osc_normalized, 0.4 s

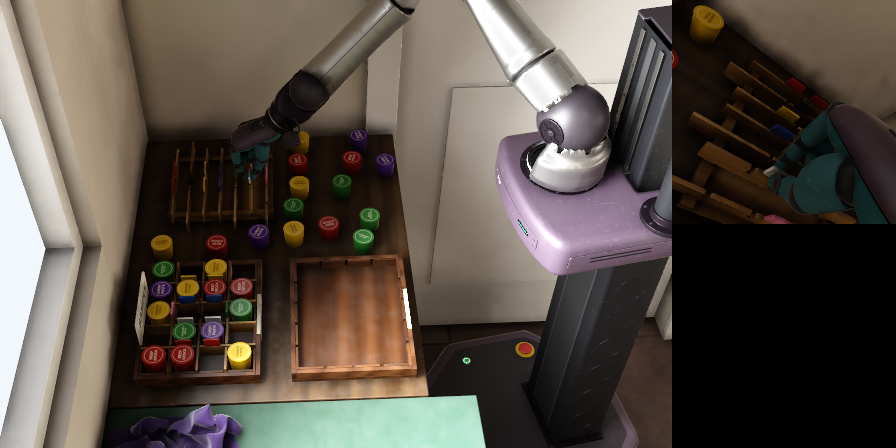R 563 -302 65, 4 -1 -100, 97 -23 4, 0, tips 15 42 124, 16 55 125, 7 44 67, -10 40 59, -21 40 54. Base. Camera 687 1018 1287, -15 -68 -72, -98 22 0

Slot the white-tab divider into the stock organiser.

[-0.040, 0.160, 0.215, 0.000, 0.002, -0.173, 0.99, 0.000, 0.000, 0.000, 0.000, 0.000, 0.000, 0.000, 0.001, -0.019, 0.000, 0.006, -0.009, -0.002, 0.007, -0.013, 0.000, 0.000, 0.000]
